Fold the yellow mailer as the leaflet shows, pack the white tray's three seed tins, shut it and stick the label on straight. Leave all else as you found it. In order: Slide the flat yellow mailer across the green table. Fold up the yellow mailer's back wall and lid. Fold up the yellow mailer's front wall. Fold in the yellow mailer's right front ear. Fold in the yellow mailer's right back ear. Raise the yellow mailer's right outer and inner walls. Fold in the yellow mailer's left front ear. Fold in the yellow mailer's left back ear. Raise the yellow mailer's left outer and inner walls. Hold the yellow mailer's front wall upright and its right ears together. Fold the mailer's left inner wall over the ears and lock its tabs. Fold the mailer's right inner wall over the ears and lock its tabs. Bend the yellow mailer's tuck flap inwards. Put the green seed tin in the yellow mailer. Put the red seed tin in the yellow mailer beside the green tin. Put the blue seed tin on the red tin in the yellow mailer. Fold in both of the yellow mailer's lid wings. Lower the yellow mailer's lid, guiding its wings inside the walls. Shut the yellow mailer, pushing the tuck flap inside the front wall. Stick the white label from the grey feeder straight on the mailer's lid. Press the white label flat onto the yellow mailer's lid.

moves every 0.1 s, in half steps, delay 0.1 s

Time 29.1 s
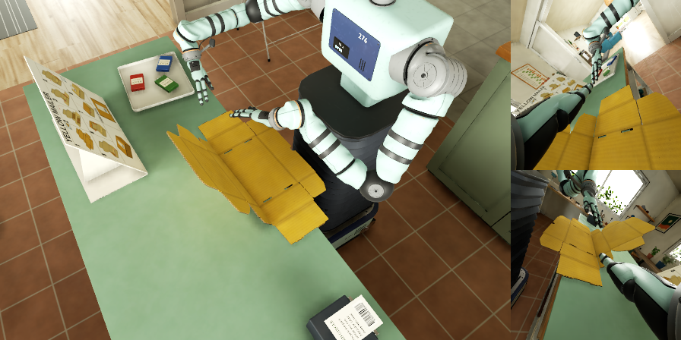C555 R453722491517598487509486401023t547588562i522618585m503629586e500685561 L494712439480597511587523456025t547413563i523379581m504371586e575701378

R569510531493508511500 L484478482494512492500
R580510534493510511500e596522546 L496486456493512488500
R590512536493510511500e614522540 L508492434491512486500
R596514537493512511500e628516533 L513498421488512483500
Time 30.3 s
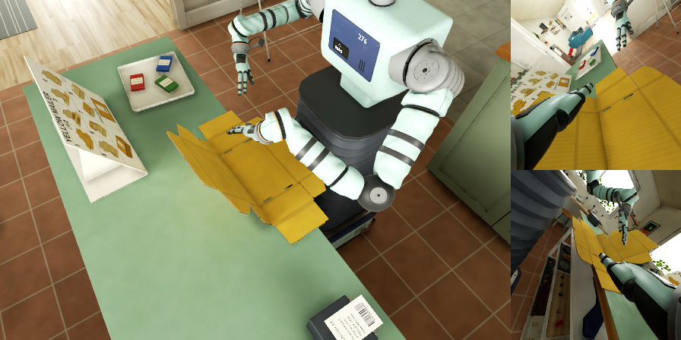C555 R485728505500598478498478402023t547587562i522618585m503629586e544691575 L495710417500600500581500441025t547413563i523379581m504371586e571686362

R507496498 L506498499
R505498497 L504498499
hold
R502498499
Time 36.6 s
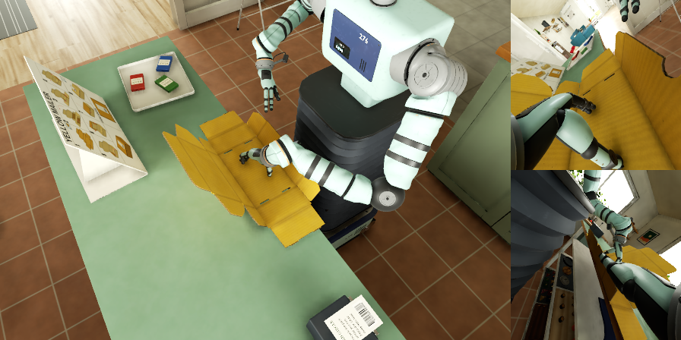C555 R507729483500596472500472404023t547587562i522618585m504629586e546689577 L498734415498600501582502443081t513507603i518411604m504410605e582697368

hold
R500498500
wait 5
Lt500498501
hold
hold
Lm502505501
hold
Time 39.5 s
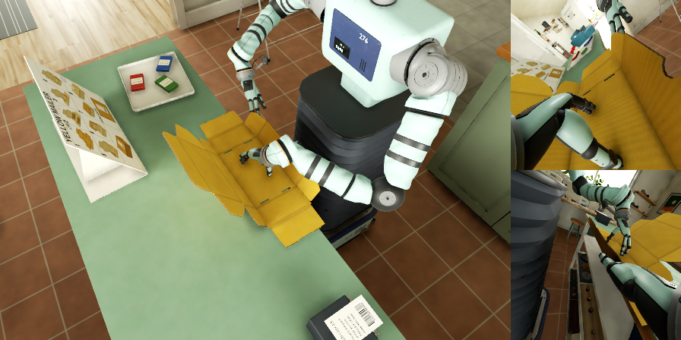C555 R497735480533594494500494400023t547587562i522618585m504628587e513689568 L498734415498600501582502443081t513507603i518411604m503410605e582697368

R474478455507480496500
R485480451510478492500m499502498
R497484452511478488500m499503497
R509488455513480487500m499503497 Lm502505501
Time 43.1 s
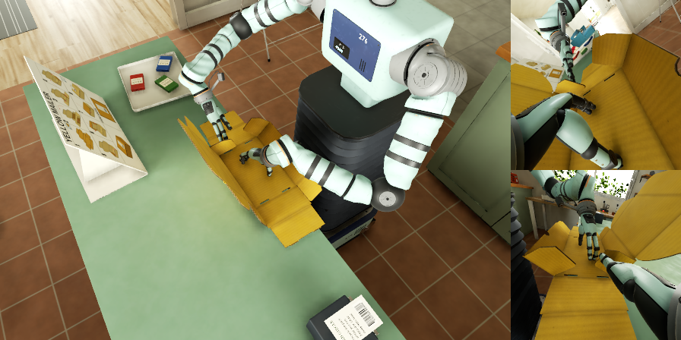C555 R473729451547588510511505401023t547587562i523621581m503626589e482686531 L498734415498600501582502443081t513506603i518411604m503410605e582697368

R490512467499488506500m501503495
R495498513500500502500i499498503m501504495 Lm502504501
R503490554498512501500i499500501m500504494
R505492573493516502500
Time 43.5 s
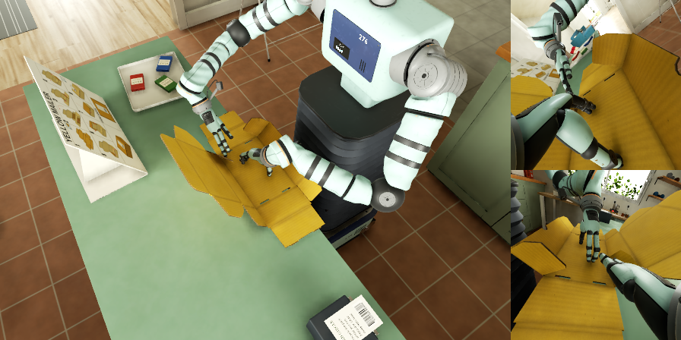C555 R471730448544589511515505401023t547587562i523620581m505627588e483686532 L498734415498600501582502443081t514506603i518411604m504410605e582697368

R501498581489514503500m499501498
R500504584484514506500m499501498e553508589
R501506574486512507500m500500499e552508574
R501502539493506504500m500500499
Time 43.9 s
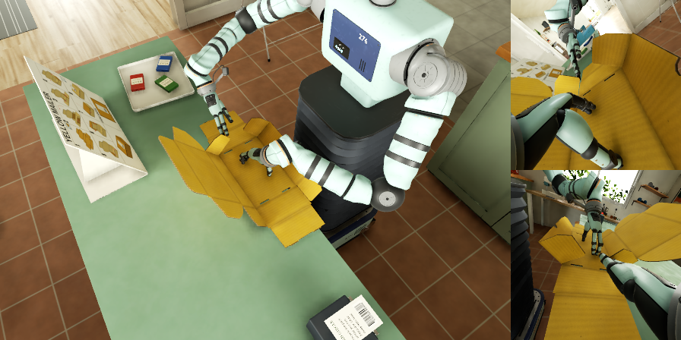C555 R471730466540592498504496400024t547587562i522621581m504626589e493687551 L498734415498600501582502443081t513506603i518411604m503410605e582697368

R500500510
Rm500500499
Rm500504495
hold
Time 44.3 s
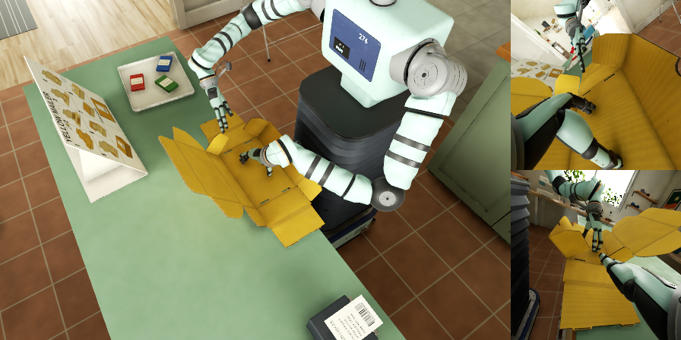C555 R471731469539592495502494400022t547587562i522621581m504624592e494687552 L498734415498600501582502443081t513507603i518411604m504410605e582697368

hold
R505498505500500502500
R522504536492504517500
R541510569486510532500
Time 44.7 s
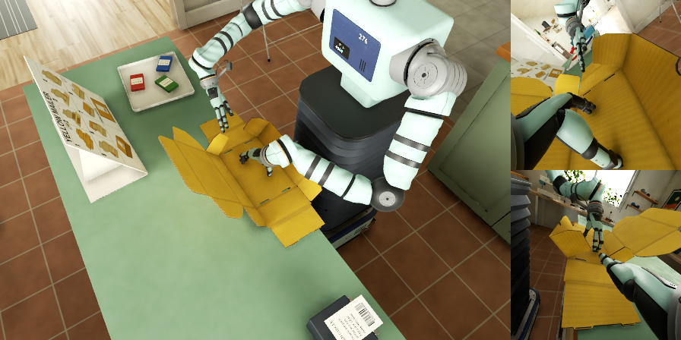C555 R473731472534594492501491400023t547587562i522621581m504626589e498688557 L498734415498600501582502443081t514507603i518411604m504411605e582697368

R552514582485512536500
R553518581486514534500e632506575
R550522574485516529500
R550528567484518525500
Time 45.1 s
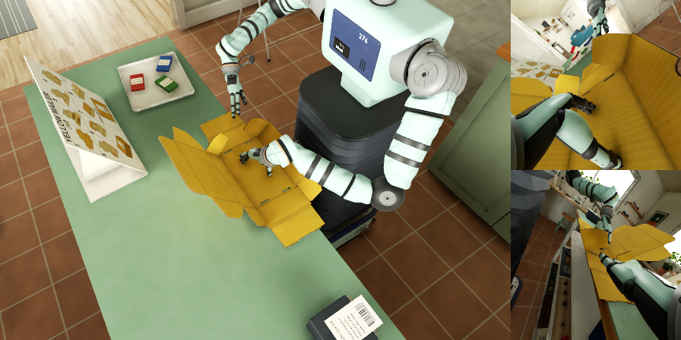C555 R483736489508597479494479402023t547587562i522621581m504626589e526688574 L498734415498600501582502443081t513507603i518411604m503410605e582697368

R546534556485520519500
R541540543487520513500
R535544527488520507500
R526546510489520503500
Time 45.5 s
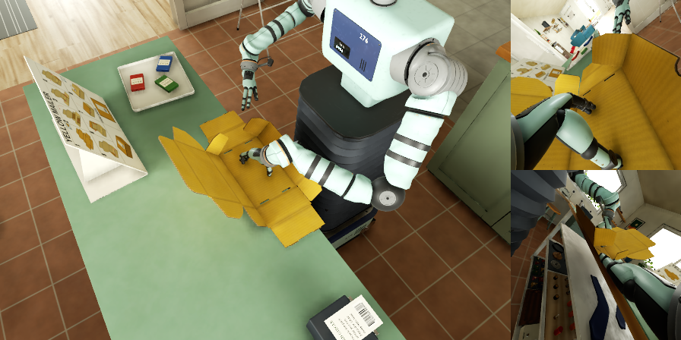C555 R491744498494594468482467407023t547587562i522621581m504626589e552691574 L498734415498600501582502443081t513506603i518411604m503410605e582697368

R515540495491516502500 Lm502504502
R506532483494512501500
R498522473496508501500
R492512465498504501500
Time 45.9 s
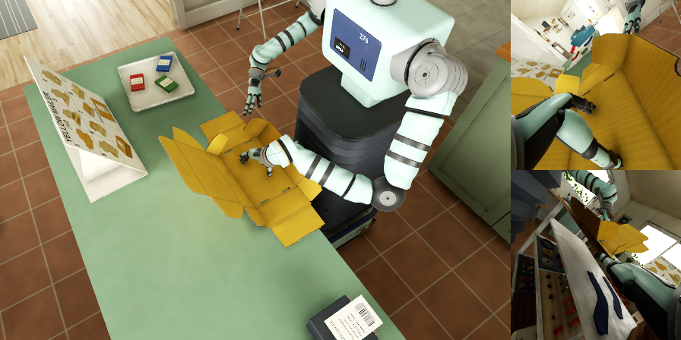C555 R493752495489592463474461412023t547587562i522621581m504626589e559696568 L498734415498600501582502443081t513506603i518411604m503410606e582697368

R488498464e489520479
R486484466500498500500
R487474470500496500500 Lm502504501
R485466476500494500500
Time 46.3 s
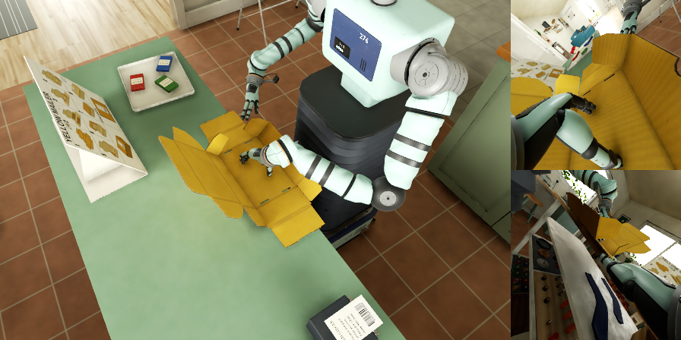C555 R490750487489592463475461411023t547587562i522621581m504626589e555699565 L498734415498600501582502443081t513506603i518411604m503410606e582697368

R484460482500490500500
R481454485500484500500m500503496
R477452484500480500500m499504495
R474454481500478500500m499504494
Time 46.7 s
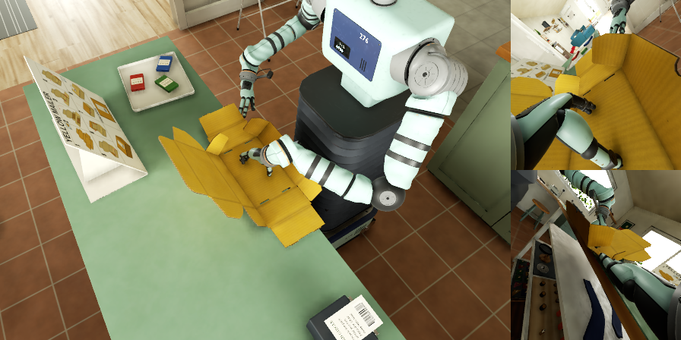C555 R486741484493592462485461409023t547587562i524620582m504625590e544698568 L498734415498600501582502443081t513506603i518411604m503410605e582697368

R469454476500474500500m500505493 Lt501499500
R466456469500470500500m500505493
R465460465502468499500m500505493 Lm503505501
R468462461504468499500i496501499m501505492 Lt499500500
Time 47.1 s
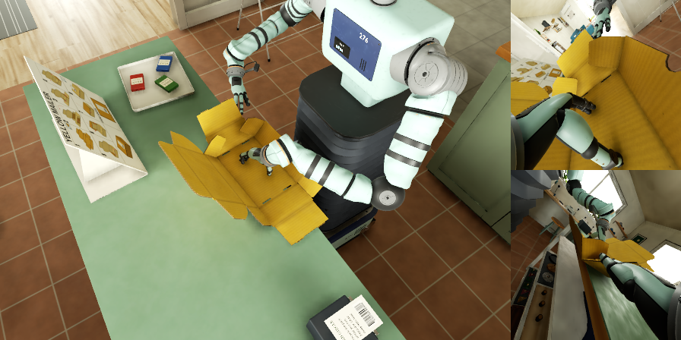C555 R479732478502593463506462408023t547587562i525620582m503626589e524695567 L498734415498600501583502444081t515505603i518411604m503410605e582697368

R473462457506468501500m501505492e409488466
R481462452508468502500i495501499m502505491e413488459
R487466450510472500500i495501499 Lt499501500
R494470449510476500500m503505490 Lm503504501
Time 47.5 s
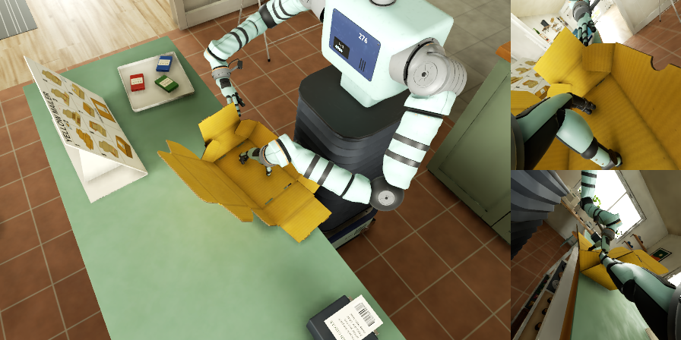C555 R474726468509595470529469410024t547587562i526621580m502626587e505691559 L498734415499600500582501443081t513505603i518411604m503411605e582696368

R500474449510480502500i493500499
R503478453510486502500m503506493
R494486492502496500500i495500500m502503496
R483490537494506499500i501500501m501502498 L506506501
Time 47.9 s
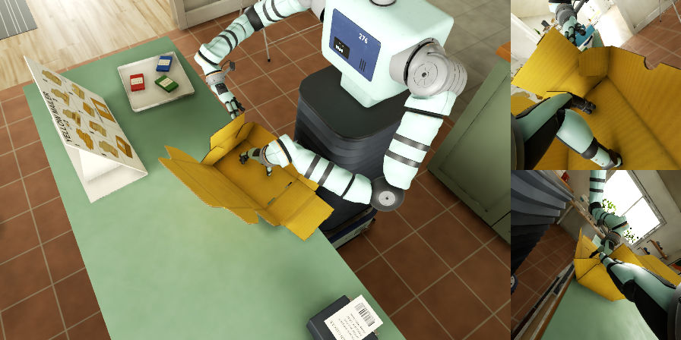C555 R473722462510597477539475412026t547587562i520621580m504631580e495689553 L498734415499600501582502443081t514505603i518411604m504411605e582696368

R479482561496512499500i503499501m501501500 L504494501m502503502
R480470565500516500500 L504480499499504498500
R484458560504516501500m500500502 L501462496499506498500t499503501m500501501
R490448551508514502500m499498504 L499448496t500504500m498498499e483480486
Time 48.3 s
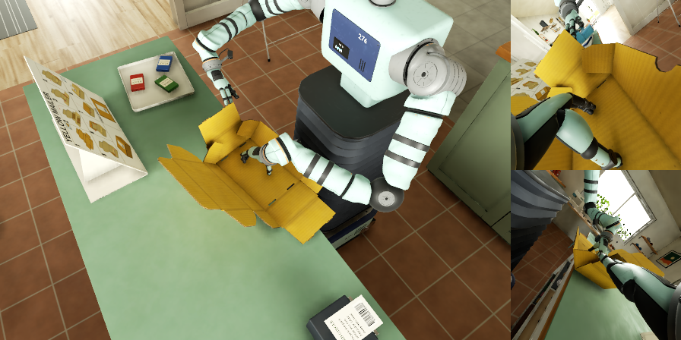C555 R468716475508597475529474408026t547587562i522620581m505632580e500682564 L498730414500600500581500442081t513506603i518411604m506414607e580694366

R498444534512512503500m499497505 L501436494500504500500m498497499e483476484
R506442518516510504500m499497504 L506426493t500503500m498497499
R514450493516506504500i500500501 L519428488502500499500
R520460470514504503500e466474486 L535438482504498499500
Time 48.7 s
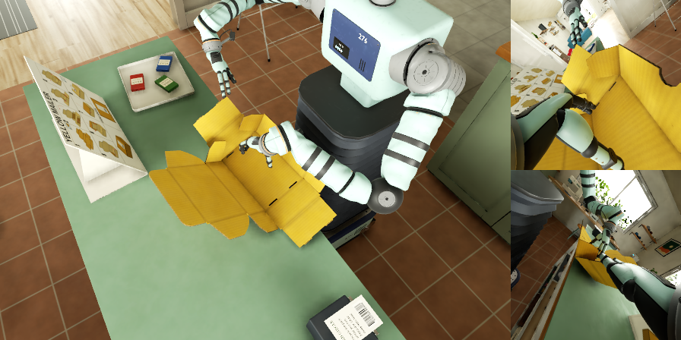C555 R469705480503599485523484404025t547587562i522620581m504629585e497670570 L499715413500600500580500440081t513511603i518411604m504411606e578688361

R524470450512502503500 L552452473504496499500
R528478437510500502500 L568468467505494497500
R528486426508500502500 L584482460507492498500
R529492423504500501500 L595494455509490498500e607490472
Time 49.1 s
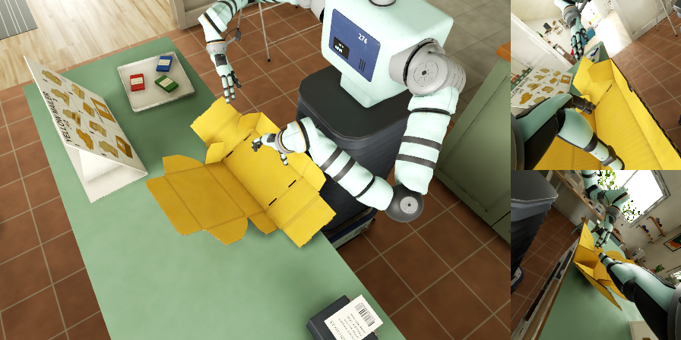C555 R474700467501600493522493403024t547587562i522620582m504629585e487669560 L513708406500600504583502444081t513511603i518411604m503410606e591683352

R529492421504498501500 L600500452509490496500e620486480
R529494421504500501500 L600502452507490496500e625472485
R527494422504500501500i500500499 L600500454507490496500e627458494
R527496422 L599502456507490496500e629450502
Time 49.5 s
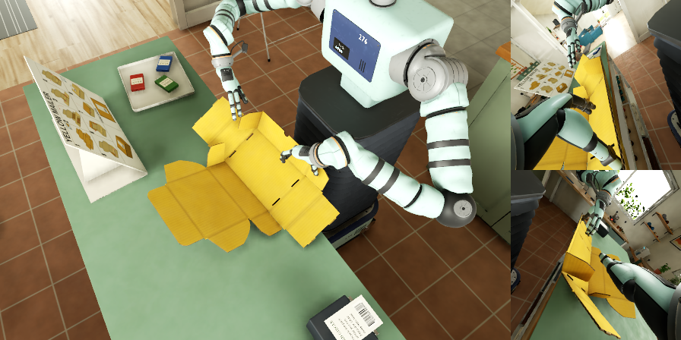C555 R480699449501600497522497402024t547587562i522620582m504629585e478672543 L535708396501599510587504451081t513510603i518411604m503410606e619677349

R528498425502500500500 L599508458507490498500e626444514
R530500425504500501500 L595514463509492498500e620442525
R529506429 L591526472511492497500e606452538
R533514432500500502500 L585540481512492495500e592470547
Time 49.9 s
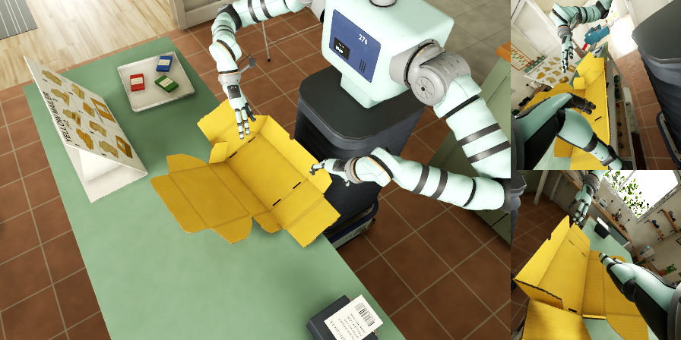C555 R486700432501600500522500402024t547587562i522620581m504629585e474675525 L555711388502598518590506457081t513510603i518411604m503410606e646666355

R536520437500500502500 L580552494514492495500
R537526439 L577564506514492495500
R539530441e521532437 L573572513515492495500
R535530447e526532444 L566572516515492495500
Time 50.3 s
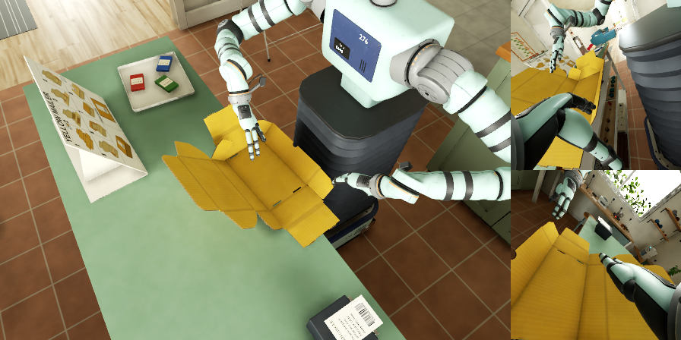C555 R494706418500600501522501402024t547587562i522620581m504629585e476680509 L572725388503596529593508464081t513510603i518411604m503410606e661666368

R522520468 L540544512
R508506492
L501498502
hold
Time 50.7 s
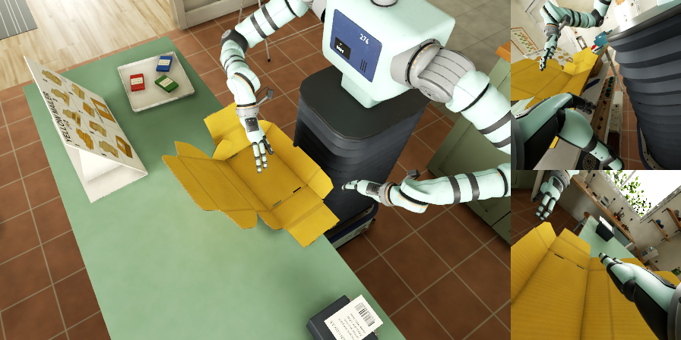C555 R497709413500600500522500402024t547587562i522620581m504629585e478683505 L577731390504594533594508466081t513510603i518411604m503410606e664667372

hold
hold
R501496504 L500498502
L497498503
R499498504
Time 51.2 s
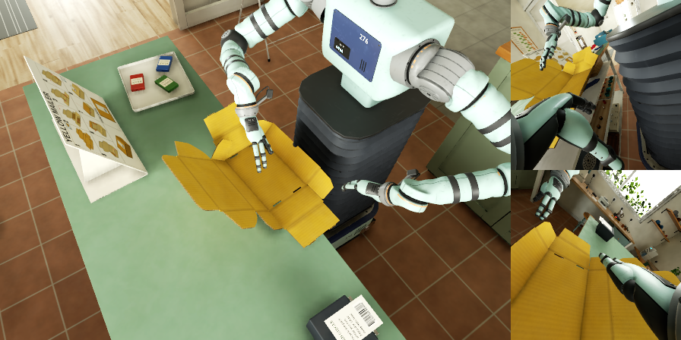C555 R497709414500600500522500402024t547587562i522620581m504629585e478683506 L577731390504595532594508466081t513510603i518411604m503410606e664667372

hold
hold
hold
Rt503498501i500499502m500500501
Rt516484510i498492509m500495506
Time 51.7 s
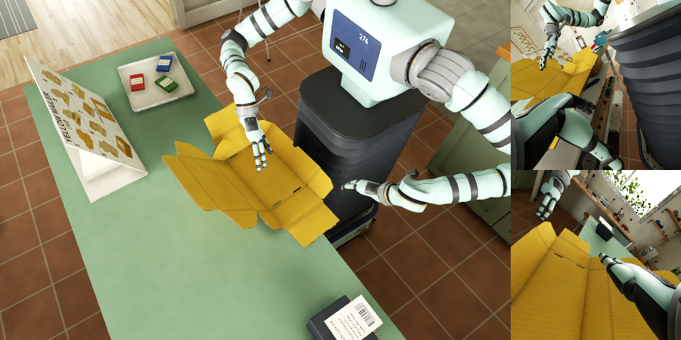C555 R497709414500600500522500402025t547587562i522620581m504629585e478683506 L577731390504595532594508466081t513510603i518411604m503410606e664667372

Rt518460525i497483516m499485513
Rt500436537i496475519m499471517
Rt464422534i497476515m500469514
Rt454436520m500478508
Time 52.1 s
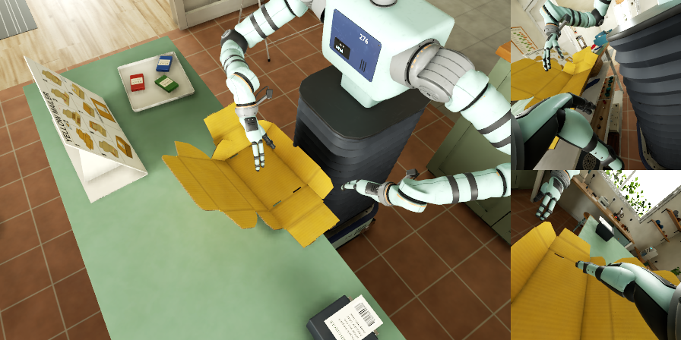C555 R497709414500600500522500402057t555530598i519597600m503603603e478683506 L577731390504595532594508466081t513510603i518411604m503410606e664667372

Rt463462506m500487503
Rt481481498
Rt492491498
Rt494496499 Lt500501500
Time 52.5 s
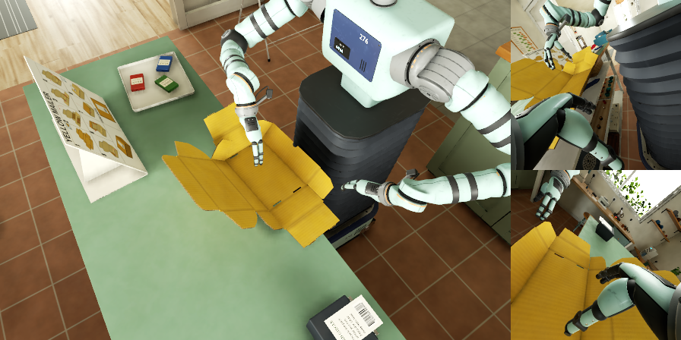C555 R497709414500600500522500402081t517491604i518590604m503590606e478683506 L577731390504595532594508466081t513510603i518411604m503410606e664667372

Lt512494502i501495498m500498499
Rt497499500 Lt539470498i502489495m500490498
Lt550444484i503477486m500474491
Lt536425467i504474480m500470487
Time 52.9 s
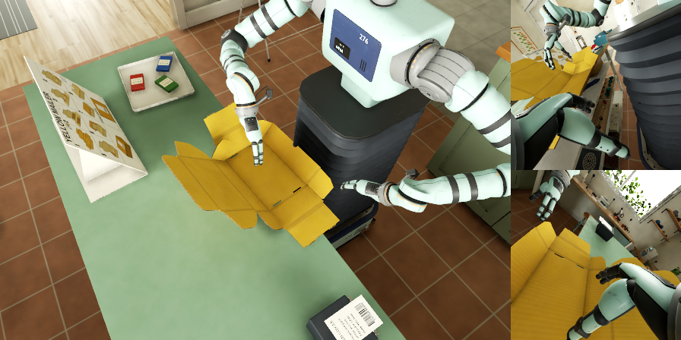C555 R497709414500600500522500402081t513489603i518590604m503590606e478683506 L577731390504595532594508466075t548487603i519400599m503400603e664667372

Lt502427461m500473484
Lt486451470m500486490
Lt482476486i501496495m500492492
Lt488491496
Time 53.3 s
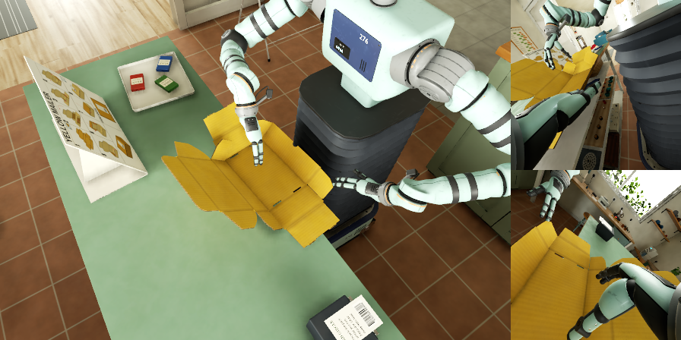C555 R497709414500600500522500402081t513489603i518590604m503590606e478683506 L577731390504595532594508466027t553417564i522381583m503373588e664667372

hold
Li500499499
Lt498499500
R508516500500498500500
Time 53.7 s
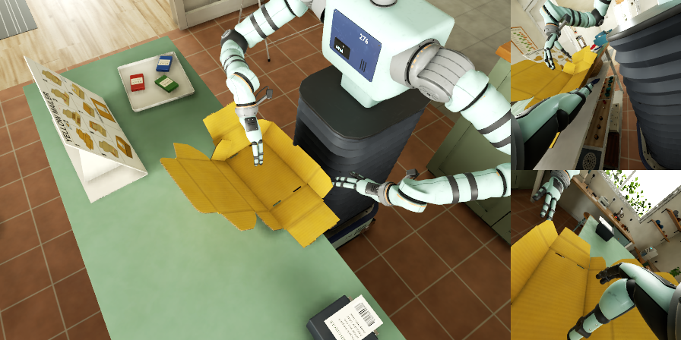C555 R497709414500600500522500402081t513489603i518590604m503590606e478683506 L577731390504595532594508466025t547413562i523380581m503372586e664667372

R517546496500494500500
R522564495500492500500
R522566495500492500500 Lt501500500
R519562496500492500500
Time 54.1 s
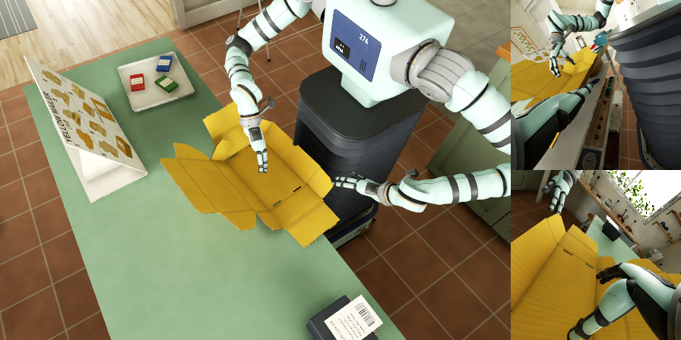C555 R501722412500600501527501404081t513489603i518590604m503590606e483689505 L577731390504595532594508466025t547413563i523379581m503371586e664667372

R515560495500494500500
R513552497498496500500 Lt498499500
R508542500498498501500 Lt497499500
R499528506
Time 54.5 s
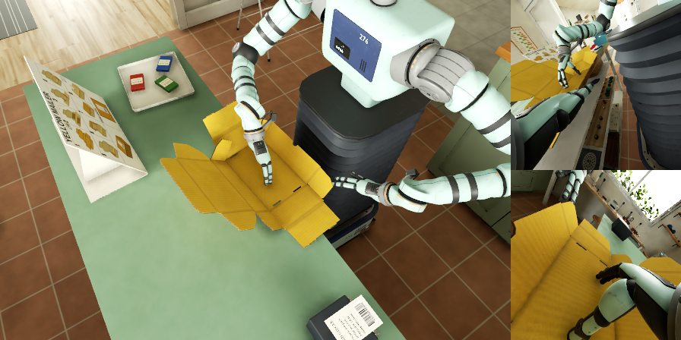C555 R503734411500600500530500405081t513489603i518590604m503590605e488694505 L577731390504595532594508466025t547413563i523379581m503372586e664667372

R487512513500504500500 Lt499500500
R480510516504508501500 Lt501500500
R474508514504510501500m499495501
R472508516504510501500m498493502e503506515
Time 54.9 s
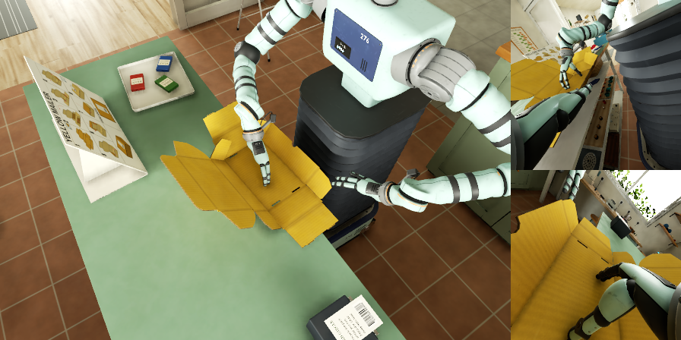C555 R501734413500600499527499404081t513490603i518590604m506595604e488695508 L577731390504595532594508466025t546413562i523379581m503371586e664668372

R473508518504510501500m497491502
R479508518504508501500m497490502
R487508511m496489502
Rt500498499m496488502
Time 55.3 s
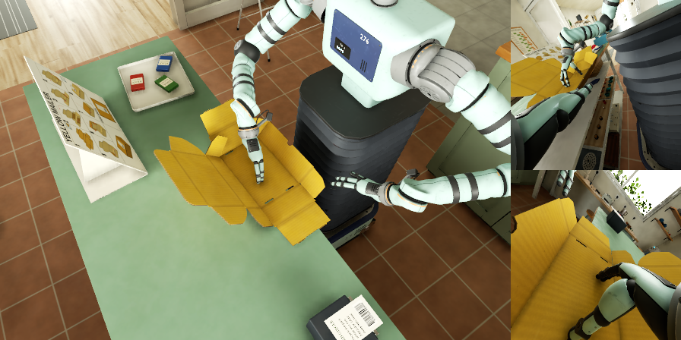C555 R497734415500600499522499403081t512490603i518590604m505594604e488695510 L577731390504595532594508466025t547413562i523379581m503371586e664668372

Rm497488503
Rm497488503
Rm497487503
Rm497487503
Rt501500500m497486503
Rt501501500
Rt502502500m497485503
hold
Rt502503501m498484503
Rt501504501m498484503
Rt501505502m498484503
Rt501505502m498483503
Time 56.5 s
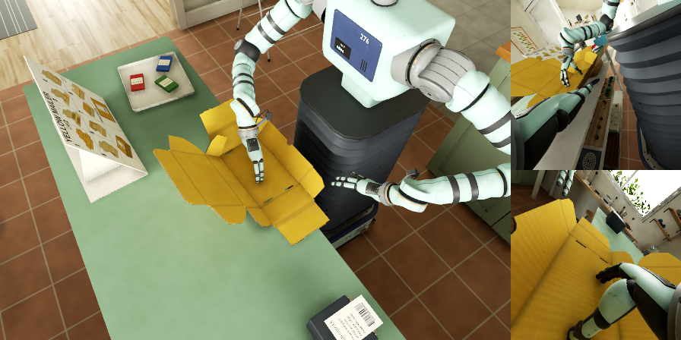C555 R497734415500600498523498403081t514491603i518590604m503592605e488695511 L577731390504595532594508466025t547413562i523379581m503371586e664668372

Rt501505501
hold
Rt500503500m499483502
Rt499502500
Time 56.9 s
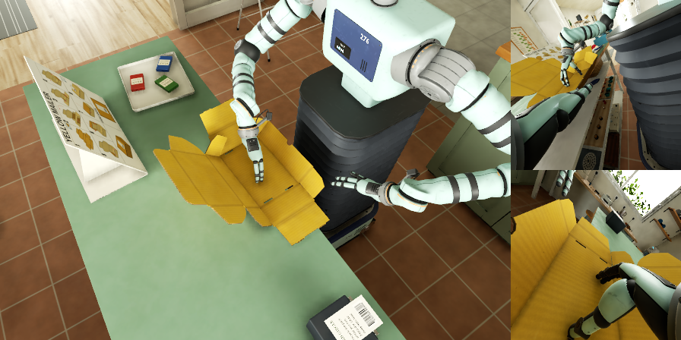C555 R497734415500600498522498403081t514494604i518590604m503591605e488695511 L577731390504595532594508466025t547413562i523379581m503371586e664668372

Rt499500499
Rm499483501
hold
hold
Rt499501500
hold
Rm500485502
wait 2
R500510502506498499500m500486502 L489518510500498500500
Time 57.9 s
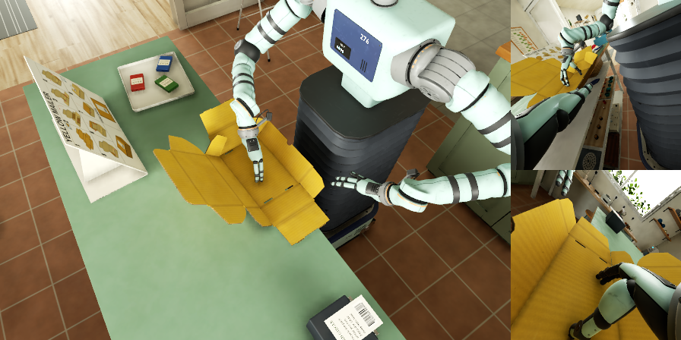C555 R497734415500600498522498403081t514494603i518590604m503589605e488695511 L577731390504595532594508466025t547413562i523379581m503371586e664668372

R502510499506496499500t498501500 L481536518500494500500
R504510499506496501500t499498501m501488502 L472530514
R504512501506496501500t500496500m502490502 L463516508500498500500
R503512503506496499500t500496500m502492502 L457502500500502500500
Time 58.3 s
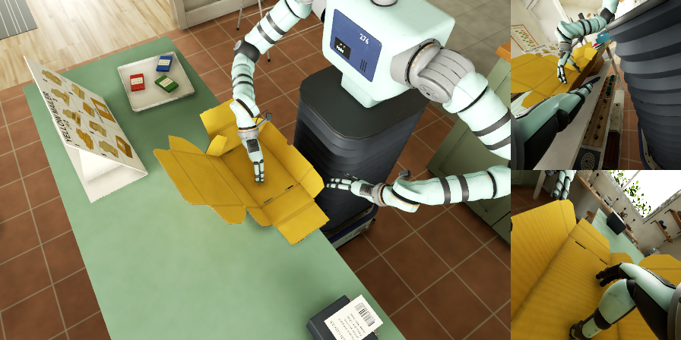C555 R497734414499600497525498403081t512493603i518590604m501584605e488695509 L572738392503594533595508468025t547413562i522379581m503371586e660676373

R503512503t501498500m503494502 L455492491500504500500
Rt500498500m503496502 L454482485500508498500
Rm503497502 L453474482500512498500m500500501
Rm504499502 L452470484501516496500e442508459
